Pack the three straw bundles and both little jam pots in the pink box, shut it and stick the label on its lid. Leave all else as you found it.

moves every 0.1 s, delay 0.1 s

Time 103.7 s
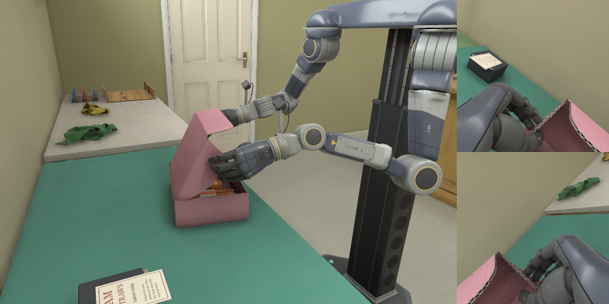C521 R477575501442534426421500562018t515523624i521556626m504555625r488551622l472553610e562571591 L491575438417534543546501589007t516465623i521443626m504444625r487450622l472448610e619586439

R503499486500499500500i499496498 L497499514t501489497i499513495m501507497r501504498
L499500511t500490497i500512496m501508497
Lr500503499
hold
hold
L499500511
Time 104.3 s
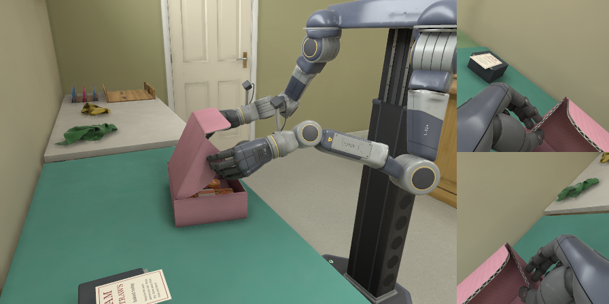C521 R477575499440534428423500563018t517527624i521563627m504556626r488550622l472552610e561573587 L490575440416535541544501590008t517465623i522442626m504443625r487450622l472448610e618586439

L498500513
L498500515
L498500515
hold
Lt498489497i499514495m501509496r501501499
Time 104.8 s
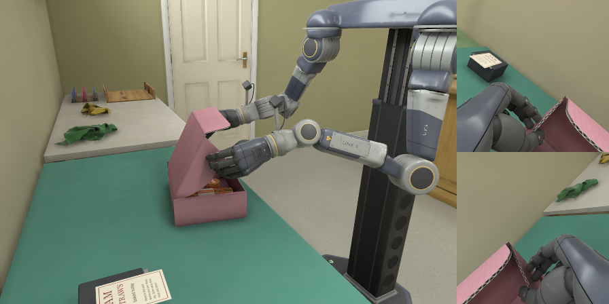C521 R477575499440534428423499564019t517527624i520564627m504557626r488550622l472552610e561573587 L489575441416535541544501590008t517465623i522442627m504443626r487451622l472448610e617586439

hold
hold
L500500513501498500500
L500500514501491500500
L500500513501488500500
L500499511501489501500t498491497
